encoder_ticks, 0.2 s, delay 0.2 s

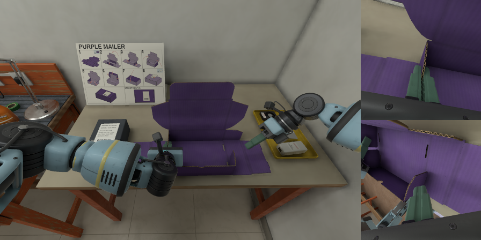R joints 86 57 -76 91 115 -70 -1, 484 -245 91, -12 62 -77, 37 -69 -62, 0. L joints 94 20 -111 110 6 -86 110, 516 47 48, 84 -1 -54, -1 -100 1, 2. Torso joints 444. Base. Head 0 47. Camera 171 0 557, 68 0 -73, 0 -100 0
3031,2700,1186,3086,3353,1249,2039,0,3118,2270,780,3300,2119,1066,3300,2,444,0,0,2048,2048,2582

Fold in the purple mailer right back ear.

2970,2622,1238,2820,3485,1268,2043,0,3111,2266,772,3300,2099,1058,3312,0,444,0,0,2048,2048,2582
